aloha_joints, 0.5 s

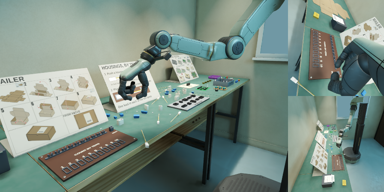R joints -60 34 69 0 -66 -1, 428 633 944, 0 0 -100, 50 87 0, 6, tips 22 37 129, 24 71 131, 8 52 90, -13 48 79. Torso joints 737. Base. Camera -90 1137 1157, 65 -71 -26, -74 -67 -2
[-1.039, 0.592, 1.201, 0.006, -1.148, -0.009, 0.05, 0.022, 0.037, 0.129, 0.024, 0.071, 0.131, 0.008, 0.052, 0.090, -0.013, 0.048, 0.079, 0.737, 0.000, 0.000, 0.000]

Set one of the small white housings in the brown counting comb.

[-1.039, 0.592, 1.200, 0.005, -1.148, -0.009, 0.01, 0.023, 0.041, 0.129, 0.024, 0.071, 0.130, 0.008, 0.052, 0.090, -0.013, 0.048, 0.079, 0.737, 0.000, 0.000, 0.000]
